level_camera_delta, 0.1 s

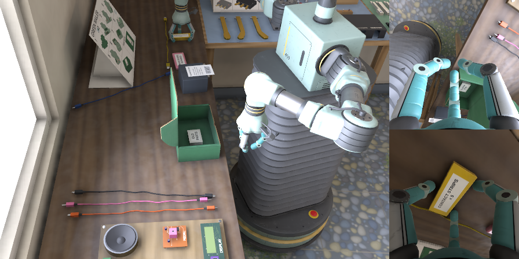R -35 1077 1817, 0 100 0, 16 0 -99, 77, tips 0 -47 146, 40 23 146, -40 23 147. L 203 922 901, 0 100 0, -53 0 -85, 17, tips 0 17 147, 14 -8 147, -14 -8 146. Base. Camera 1892, 2 69 72, 100 -3 0

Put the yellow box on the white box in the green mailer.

R500500500500500500492t500505500i496498500m504498500 L500500500500500500501t500500500i500501500m500500500 B500500500
